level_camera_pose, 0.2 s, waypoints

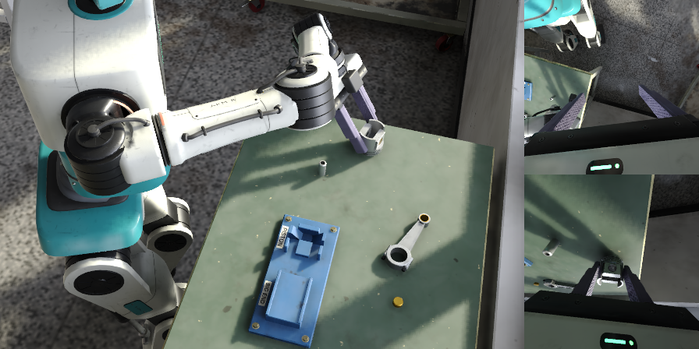R 219 1057 896, 48 82 -31, 55 -1 84, 56. L -8 808 1135, 0 100 0, -17 0 99, 128. Base. Camera 1082, 0 80 60, 100 0 0
R555764474548582469555499584056 L498702534500600500483500599128 B500500500

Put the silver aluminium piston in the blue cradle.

R555763474548582469555499584041
